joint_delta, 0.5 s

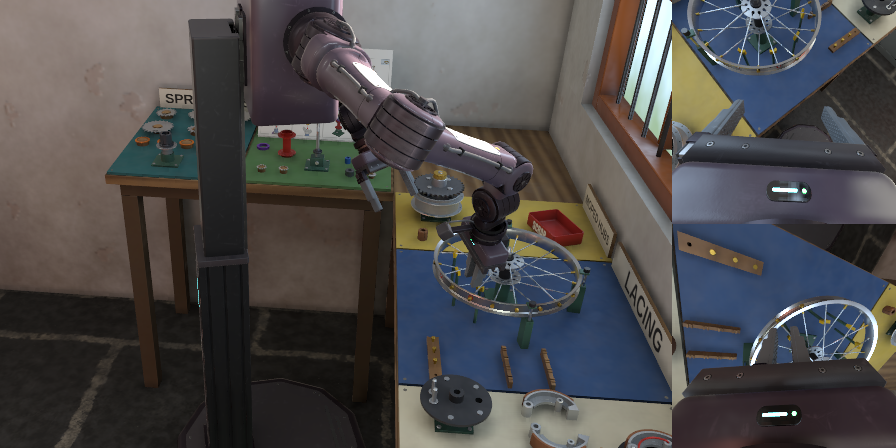R joints 67 83 -96 110 -55 0 -72, 364 -334 142, 4 26 -97, -11 96 25, 17. L joints 23 45 -80 131 -15 -51 47, 282 -49 176, 34 -56 -76, -86 -52 0, 110. Torso joints 918. Base. Camera -196 -1453 952, 21 84 -50, 98 -22 4

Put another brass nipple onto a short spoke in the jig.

R454599507592590419882500 L500500500500500501500500 B500500500
